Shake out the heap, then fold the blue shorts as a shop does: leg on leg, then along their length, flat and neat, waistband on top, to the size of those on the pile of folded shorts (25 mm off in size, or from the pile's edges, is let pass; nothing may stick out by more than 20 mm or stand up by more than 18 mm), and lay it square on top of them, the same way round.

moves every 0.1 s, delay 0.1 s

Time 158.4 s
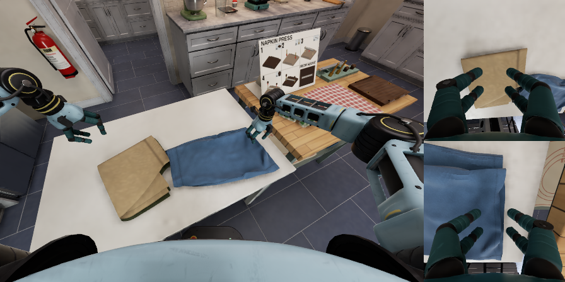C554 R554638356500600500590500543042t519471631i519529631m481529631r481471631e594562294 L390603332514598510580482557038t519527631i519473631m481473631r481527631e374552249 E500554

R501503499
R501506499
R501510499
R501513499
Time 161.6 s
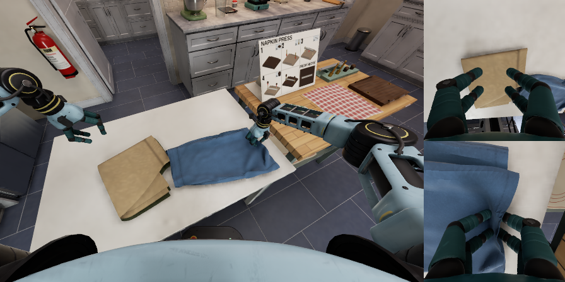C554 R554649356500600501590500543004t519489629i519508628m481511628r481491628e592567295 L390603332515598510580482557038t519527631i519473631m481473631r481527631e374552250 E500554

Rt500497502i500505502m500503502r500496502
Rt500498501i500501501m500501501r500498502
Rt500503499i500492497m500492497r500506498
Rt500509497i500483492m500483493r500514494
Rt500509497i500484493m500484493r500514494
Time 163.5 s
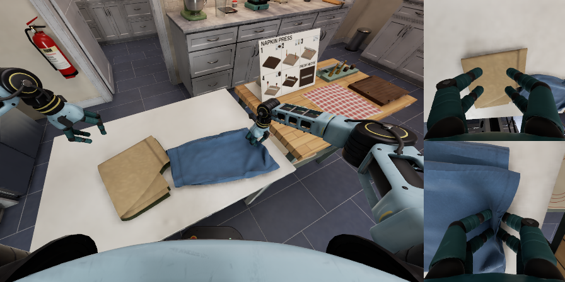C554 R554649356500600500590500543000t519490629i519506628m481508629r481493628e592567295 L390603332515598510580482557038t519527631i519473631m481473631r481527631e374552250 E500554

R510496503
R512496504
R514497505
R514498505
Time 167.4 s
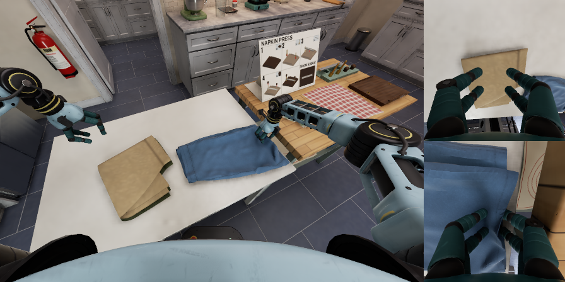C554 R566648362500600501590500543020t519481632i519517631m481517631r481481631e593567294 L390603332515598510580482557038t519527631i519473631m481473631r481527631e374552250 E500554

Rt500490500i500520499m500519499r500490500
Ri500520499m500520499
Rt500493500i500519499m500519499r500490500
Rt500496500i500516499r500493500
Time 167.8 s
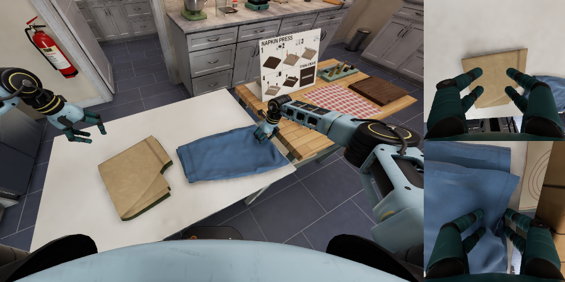C554 R566648362500600501590499543038t519473631i519527631m481527631r481474631e593567294 L390603332515598510580482557038t519527631i519473631m481473631r481527631e375552250 E500554

Ri500514498m500513498r500494499
Rt500498500
R509497503499500500500r500497500
R510496503i500508499m500508499
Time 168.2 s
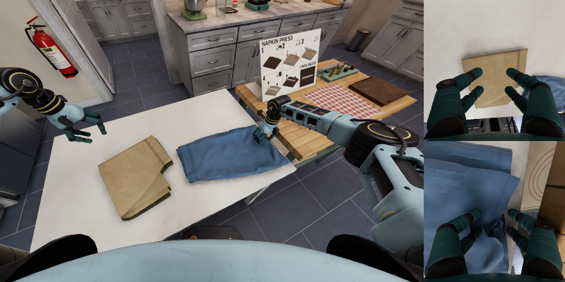C554 R566648361500600501590499543043t519471631i519530631m481530631r481469630e593567295 L391603332515598510580482557038t519527631i519473631m481473631r481527631e375552250 E500554

Rt500504500i500496500m500496500r500506500
Rt500508498i500489498m500489498r500512498
R509497502500500501500t500509498i500488498m500488498r500514498
Rt500507499i500494499m500494499r500509499
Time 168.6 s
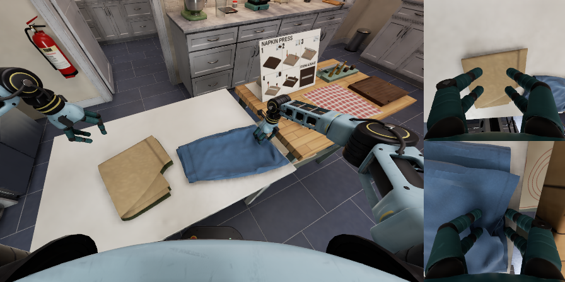C554 R566648362501600500590499543032t519474631i519522630m481523630r481473630e593567295 L391603332515598511580482557038t519527631i519473631m481473631r481527631e375552250 E500554

Ri500500501m500500501r500504500
Rt500492502i500516503m500516503r500490502
R505501500i500519503m500519503
Rt500496501i500516502m500516502r500495502
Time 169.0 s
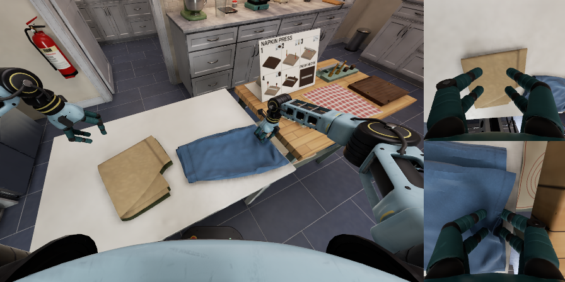C554 R566647362501600500590499543027t519476631i519519631m481519631r481477630e593567295 L390603332515598510580482557038t519527631i519473631m481473631r481527631e374552250 E500554

R510495502t500496500i500518500m500518500r500495501
R514489504499500502500t500498500i500515499m500515499r500498500
R516479505t500495500i500517498m500517498r500495500
R518470506500501502500t500498500r500498500
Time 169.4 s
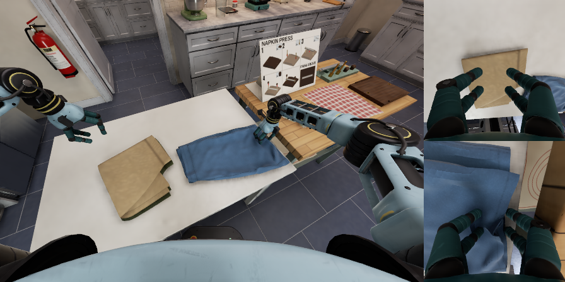C554 R567647362501600500590500544039t519471631i519526632m481526632r481472631e594566294 L391603332515598510580482557038t519527631i519473631m481473631r481527631e375552250 E500554

R515465505t500497500i500519498m500520498r500497500
R509469501498500503500i500518498m500518498
R500474499i500517498m500517498r500498500
R494477498
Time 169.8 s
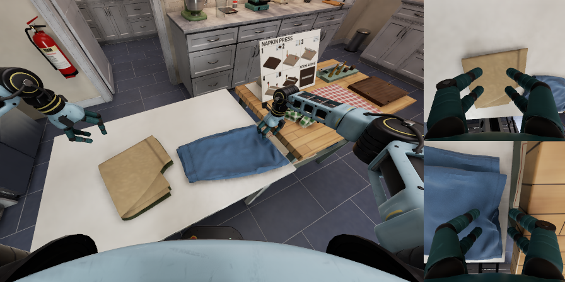C554 R568636363500600500590500543051t519468631i519535630m481535630r481469631e596561294 L391603332514598510580482557038t519527631i519473631m481473631r481527631e374552250 E500554

R493484497i500510499
Ri500502501m500502501
R498496497i500490502m500490502
Ri500488502m500488502
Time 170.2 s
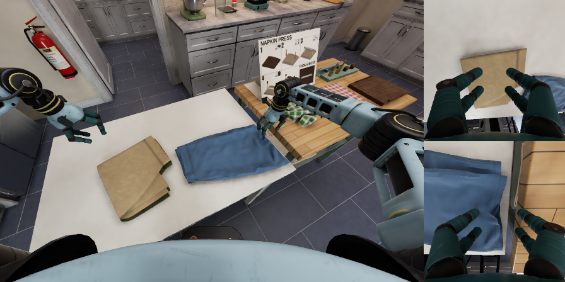C554 R566631362499600499590501543061t519468631i519545630m481545630r481468631e596560293 L390603332515598510580482557038t519527631i519473631m481473631r481527631e374552249 E500554

Ri500490501m500490501
R500500499
R491498495i500497500m500497500
R479495491500501500500i500499500r500499500
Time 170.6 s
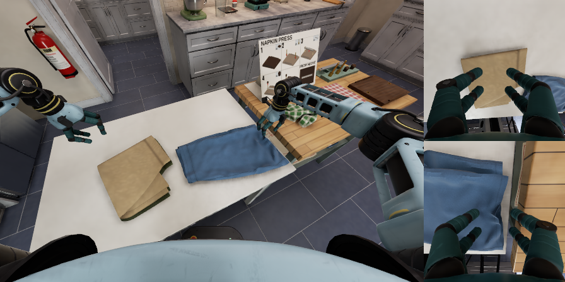C554 R565631362499600499590502543050t519468631i519534631m481534631r481468631e596560293 L390603332514598510580482557038t519527631i519473631m481473631r481527631e374552249 E500554

R464492485
R451490480500502500500t500499500
R443490477500502500500
R440491476500502500500m500501500r500499500
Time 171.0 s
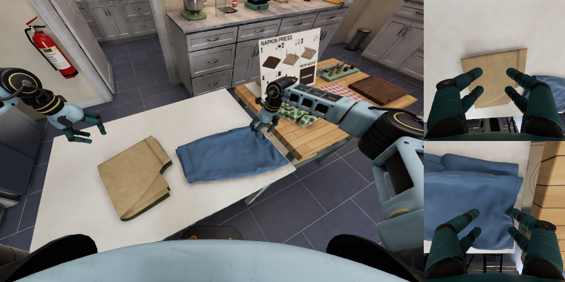C554 R552628357499600499591501542050t519467631i519533631m481533631r481468631e594559295 L390603332514598510580482557038t519527631i519473631m481473631r481527631e374552249 E500554

R440493476500502500500
R441495476500502500500t500499500i500501500r500499500
R442497476500502500500
R441498475500502500500r500499500e469500513
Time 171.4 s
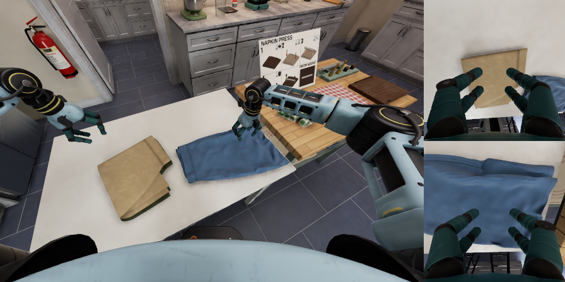C554 R531626349500600500592500540051t519467631i519533631m481534631r481467631e587559299 L390603332514598510580482557038t519527631i519473631m481473631r481527631e374552249 E500554

R442498475500502500500e466498513
R442498475500502500500
R443500476500502501500
R443502476500502501500
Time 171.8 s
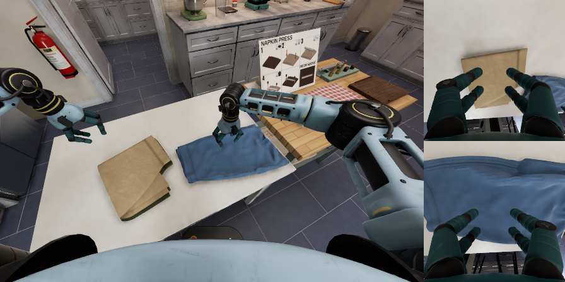C554 R510625340501600500593500537051t519466631i519534631m481534631r481466631e574558303 L390603332514598510580482557038t519527631i519473631m481473631r481527631e374552249 E500554

R443506476500502501500
R444511476500503501500
R444518476
R445522476501503501500
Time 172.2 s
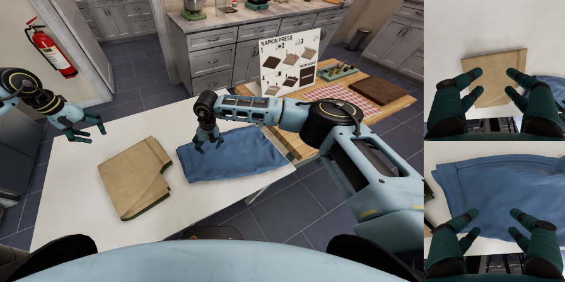C554 R490628332500600499594500534051t519466631i519534631m481534631r481466631e559561304 L390603332514598510580482557038t519527631i519473631m481473631r481527631e374552249 E500554

R452522478
R461518482501502501500
R476512489
hold
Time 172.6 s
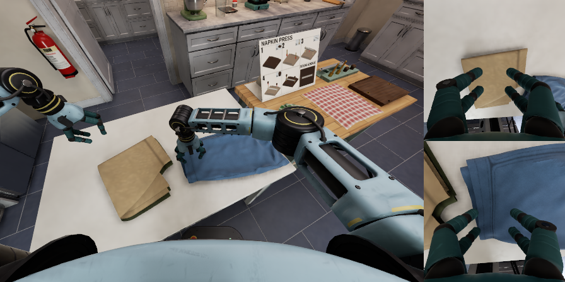C554 R474636325500600499595500532051t519466631i519534631m481534631r481466631e545565302 L390603332514598510580482557038t519527631i519473631m481473631r481527631e374552250 E500554

hold
R501500499
hold
hold
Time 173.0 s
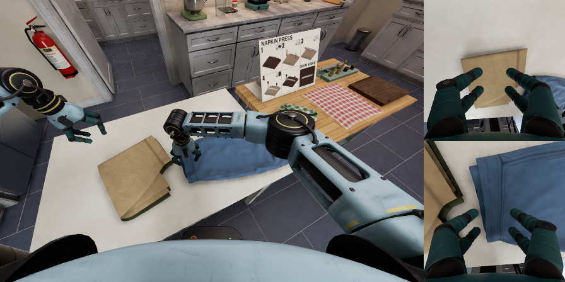C554 R472637325500600500595500532051t519466631i519534631m481534631r481466631e544566302 L390603332514598510580482557038t519527631i519473631m481473631r481527631e374552250 E500554

R500500498500499500500
R499501497500498500500i500499500m500499500r500501500
R498502497500497500500t500501500
R497503497500497500500
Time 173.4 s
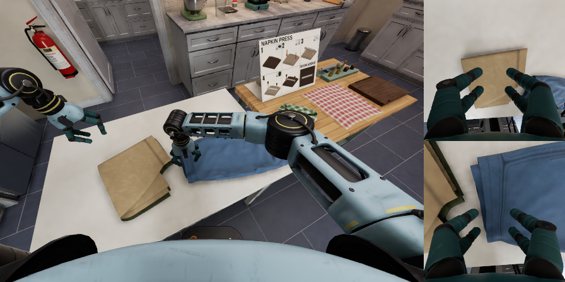C554 R472637324500600500594500533051t519466631i519534631m481533631r481467631e544566302 L390603332514598510580482557038t519527631i519473631m481473631r481527631e374552250 E500554

R497503496500496500500t500502500i500497500m500497500r500503500
R497504496500496500500t500505499i500492499m500492499r500508499
R498505497501496500500t500501500i500499500m500499500r500501500
R499506497501496500500
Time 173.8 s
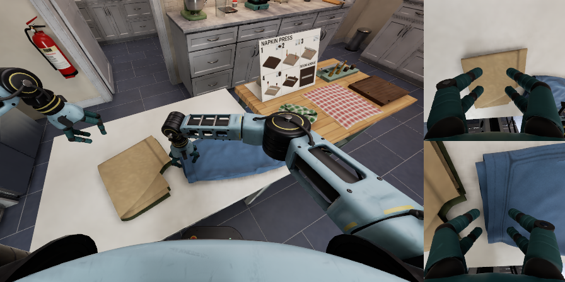C554 R470639323500600500593500538043t519470631i519529631m481529631r481471631e542567301 L390603332514598510580482557038t519527631i519473631m481473631r481527631e374552250 E500554

R499506498500496500500
R499506498500496500500
R500506498
R500506498
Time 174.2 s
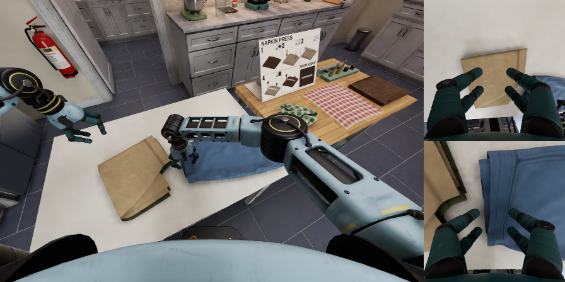C554 R470641323500600500591500542047t519468631i519531631m481531631r481469631e541568300 L390603332514598510580482557038t519527631i519473631m481473631r481527631e374552250 E500554

R501506499500499500500
R501506499
R501506499
R501506499
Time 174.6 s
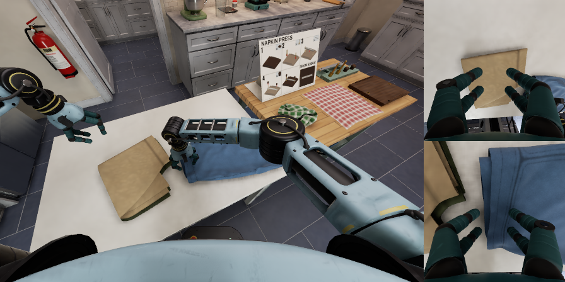C554 R470643323500600500590500543047t519468631i519531631m481531631r481469631e540569300 L390603332514598510580482557038t519527631i519473631m481473631r481527631e374552250 E500554

R501507499
R501507499
R501507499
R501506499
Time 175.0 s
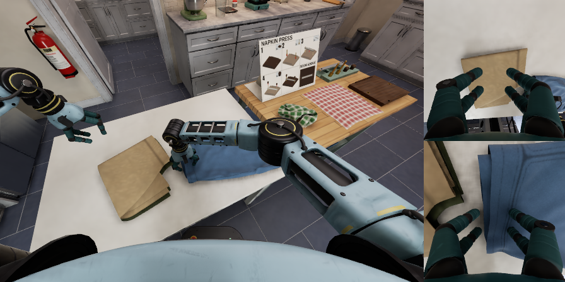C554 R470646323500600500590500543047t519468631i519531631m481531631r481469631e540570299 L390603332514598510580482557038t519527631i519473631m481473631r481527631e374552250 E500554

R501505499
hold
hold
hold
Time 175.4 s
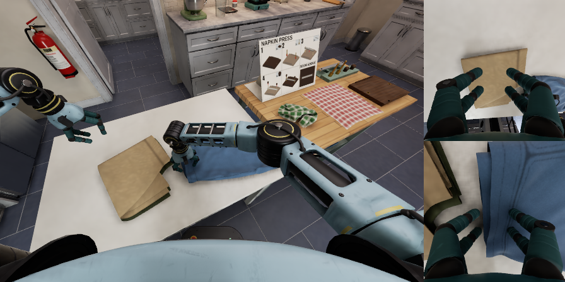C554 R470648323500600500590500543047t519468631i519531631m481531631r481469631e539571299 L390603332514598510580482557038t519527631i519473631m481473631r481527631e374552250 E500554

hold
R501500499
R501501499
R501502499
R501502499
R501502499
R501502499
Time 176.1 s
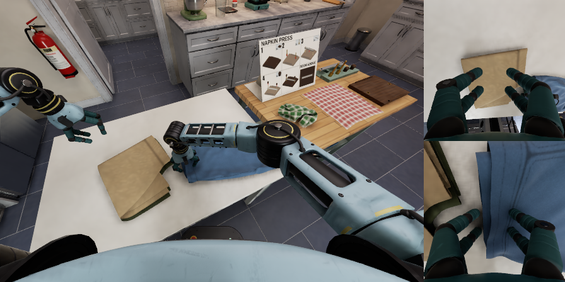C554 R470648323500600500590500543047t519468631i519532631m481531631r481469631e539571299 L390603332514598510580482557038t519527631i519473631m481473631r481527631e374552250 E500554

hold
Rt500504500i500496500m500496500r500504500
Rt500505499i500492499m500492499r500508499
Rt500503500i500497500m500497500r500503500
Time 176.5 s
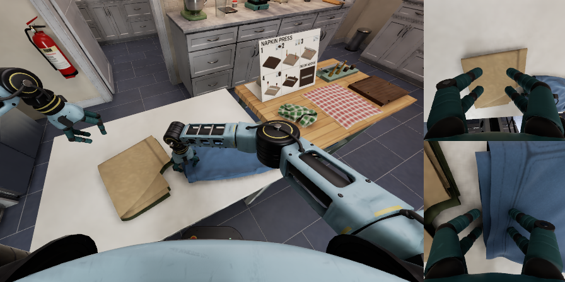C554 R470648323501600500590499543042t519471631i519529631m481529631r481472631e539571299 L390603332514598510580482557038t519527631i519473631m481473631r481527631e374552250 E500554

Rt500505499i500491498m500491498r500508498
Rt500511498i500483496m500483496r500516496
Rt500519494i500471490m500471490r500528489
R501501498t500522491i500467485m500468485r500532485
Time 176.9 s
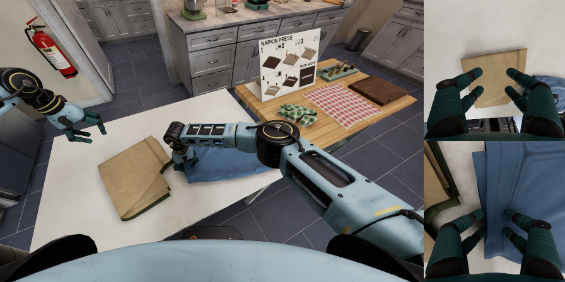C554 R470649323501600500590499543016t519483628i519515628m481514627r481487627e539571299 L390603332514598510580482557038t519527631i519473631m481473631r481527631e374552250 E500554

R501501498t500514495i500479491m500480491r500520491
Rt500504501i500495500m500491498r500509498
R501501499t500500502i500500502m500496500r500504500
Rt500499502i500502502m500499501r500501501
Ri500503502m500500501r500500501 L501499499
Rt500498502i500504503m500502502r500499502
